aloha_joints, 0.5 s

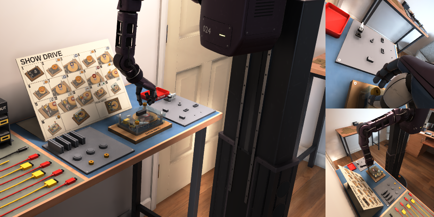R joints 30 83 -113 89 -85 43 10, 31 -466 75, 2 0 -100, -99 17 -2, 21, tips 13 23 105, 20 56 105, 5 56 105, -9 34 56, -18 33 50. Torso joints 916. Base. Camera 859 833 754, -52 -74 -41, -83 55 6
[0.522, 1.451, -1.966, 1.562, -1.487, 0.743, 0.180, 0.26, 0.013, 0.023, 0.105, 0.020, 0.056, 0.105, 0.005, 0.056, 0.105, -0.009, 0.034, 0.056, -0.018, 0.033, 0.050, 0.916, 0.000, 0.000, 0.000]

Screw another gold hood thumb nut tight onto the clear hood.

[0.661, 1.418, -2.156, 1.759, -2.165, 0.862, 0.353, 0.25, 0.013, 0.022, 0.105, 0.020, 0.056, 0.105, 0.005, 0.057, 0.105, -0.009, 0.034, 0.055, -0.018, 0.033, 0.050, 0.915, 0.000, 0.000, 0.000]
